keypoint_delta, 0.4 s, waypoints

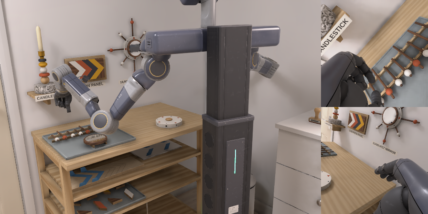R 344 348 1875, -52 80 -28, -84 -42 35, 96, tips 15 -12 123, 21 106 124, 4 106 125, -13 107 122, -28 104 102. L -457 421 1430, 0 100 0, 37 0 -93, 6, tips 18 -32 106, 18 -62 108, 6 -43 74, -10 -40 66, -21 -39 59. Base. Camera 580, -1 27 96, 100 3 0

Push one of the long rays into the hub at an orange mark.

R500549500 L504549508496501493495500503t500500500i500500500m500500500r500500500l501500500
